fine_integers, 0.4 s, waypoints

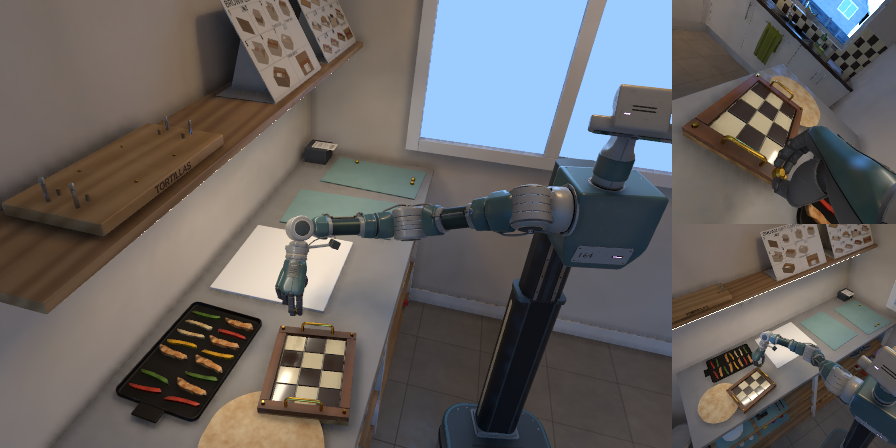R 101 -735 100, 1 1 -100, 100 -9 1, 10, tips 15 32 124, 24 58 125, 6 58 125, -10 43 56, -22 41 51. Base. Camera 1088 -604 1009, -84 -3 -53, -6 100 3
10114,-73526,10044,23165,21209,136,1039,1466,3248,12450,2390,5818,12510,634,5756,12462,-1008,4332,5566,-2182,4150,5079,0,0,0

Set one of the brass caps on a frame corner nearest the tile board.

11767,-76585,7318,22811,21574,113,0,1401,4399,12130,2263,5509,12359,588,4993,12101,-1023,4362,5543,-2143,4148,5079,16,-3,2
